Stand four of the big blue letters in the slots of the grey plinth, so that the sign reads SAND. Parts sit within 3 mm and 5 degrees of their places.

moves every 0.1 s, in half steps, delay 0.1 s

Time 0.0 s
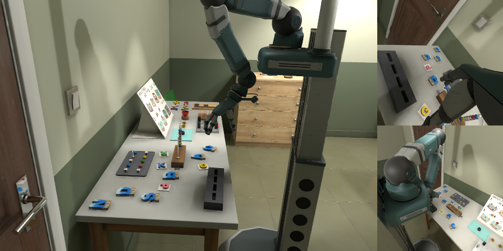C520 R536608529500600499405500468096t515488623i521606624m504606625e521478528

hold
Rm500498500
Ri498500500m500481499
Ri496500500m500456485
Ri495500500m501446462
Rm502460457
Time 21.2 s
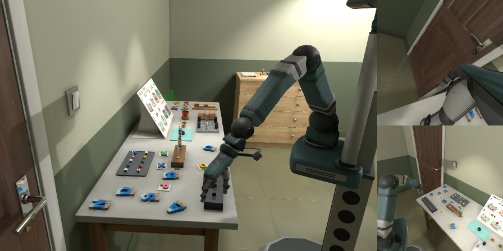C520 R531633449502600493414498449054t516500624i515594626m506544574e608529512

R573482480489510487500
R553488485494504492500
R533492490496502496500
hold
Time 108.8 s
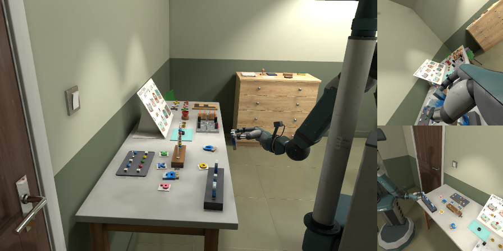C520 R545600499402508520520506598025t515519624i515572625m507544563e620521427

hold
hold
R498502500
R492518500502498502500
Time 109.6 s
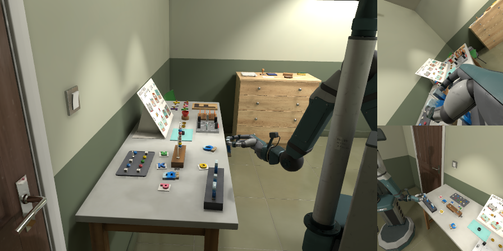C520 R539612500401500517517503598025t515519624i515572625m507544563e607532440

R460600504513494519500
R468590500511496517500
R478572501509496514500t503519496m500501500
R488552501506498508500
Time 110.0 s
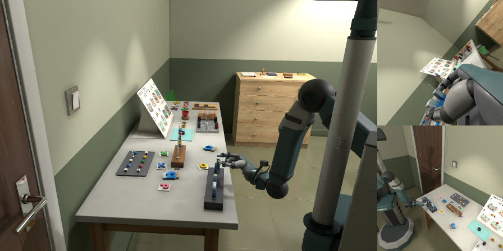C520 R532630500402487513514496599025t515519624i515572625m507544563e591555453

R494536500504500504500
R498518500500500502500
hold
R500500500500500500500
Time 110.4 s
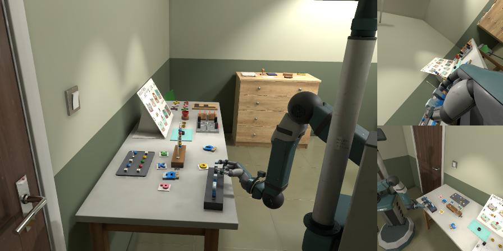C520 R531635500402484512513495599025t516519624i515573625m507545563e588560456

hold
hold
R502500500502500498500
R502504502502502498500
R502506504502502498500
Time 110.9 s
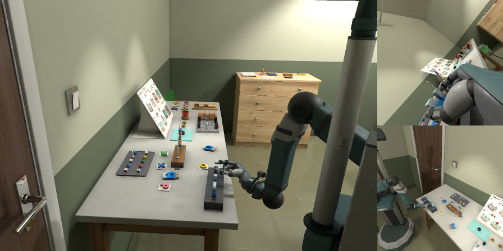C520 R532635500402485513514494599025t516519624i515573625m507545563e588561456

R500508502
R500510500
R500512500t501519496i503481495
R500514500
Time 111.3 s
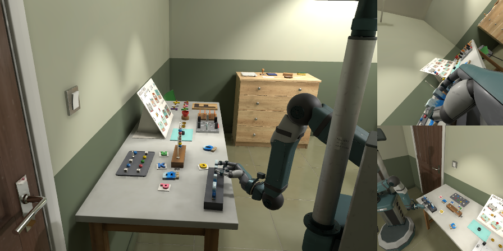C520 R532638501402486513514493599025t516519624i515572625m507545563e588563457

R502516500
R502512500
hold
R500500498
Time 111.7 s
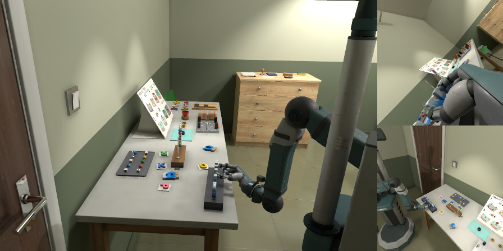C520 R532640501402486513514493599025t516519624i516572625m507545563e587565457

hold
Rt499515497i501486497
Rt500505499i500495499
R500500498t500499500i500501500
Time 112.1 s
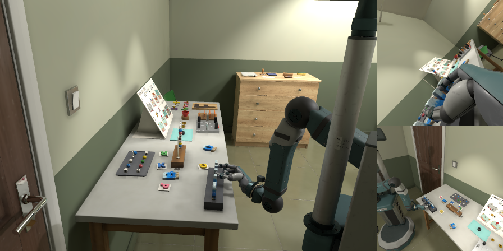C520 R532640501402486513514493599026t516518624i515573625m507545563e587565457

Rt500497500i500503500
Rt500497500
R500500500500500500500
Ri500501500
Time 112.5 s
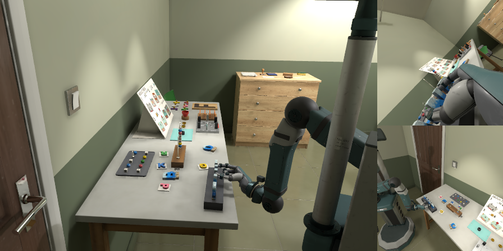C520 R532640501402486513514493599030t516515624i515576625m507545563e587565457

hold
hold
hold
R502500498
R514498497500502500500
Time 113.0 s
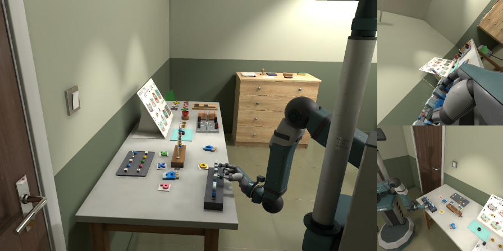C520 R532640501402486513514493599031t516515624i515577625m507545563e587565457

R528496497500504500500
R542488494500506500500
R552480493500506500500i500501500m500499504
R566476501500510500500t499500500m500498507
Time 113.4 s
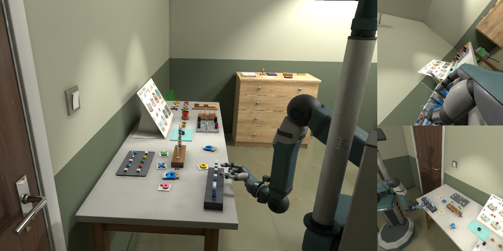C520 R540638500402486516517493598031t516515624i515577625m507545564e590562458

R579478508500514500500m500498508
R579484512500514500500m500500506
R569488510500514500500m500501504
R551494509500510500500m500501503
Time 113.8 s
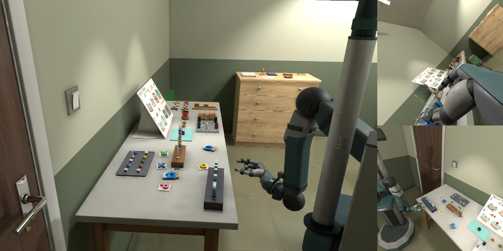C520 R556634502404487526527493596030t516515624i515578625m507544572e597557461

R534496506500506502500
R518498503500504502500
R508498502
hold
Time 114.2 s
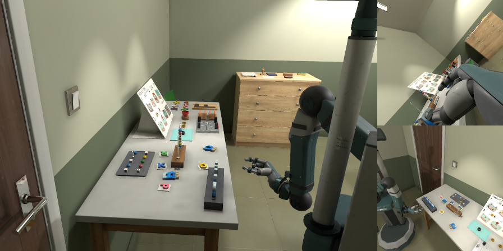C520 R561634503405486529530494595031t516515624i515578625m507544574e599557463

hold
hold
hold
hold
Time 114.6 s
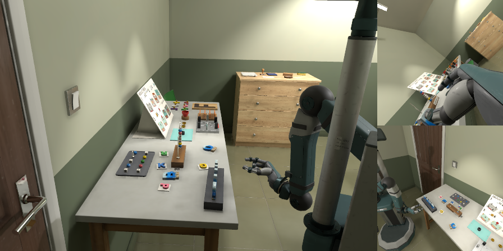C520 R561634503405486529530494595031t516515624i515578625m507544574e599557463

hold
R500500500
hold
hold
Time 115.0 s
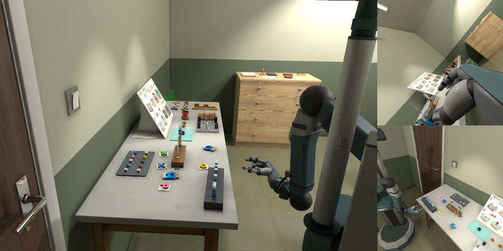C520 R561634503405486529530494595031t516515624i515578625m507544574e599557463

R500500500
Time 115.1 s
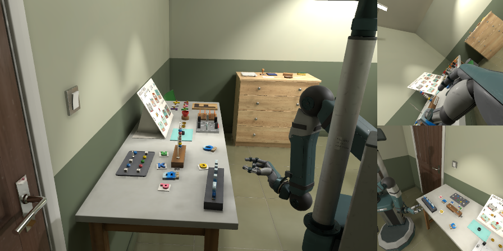C520 R561634503405486529530494595031t516515624i515578625m507544574e599557463

done
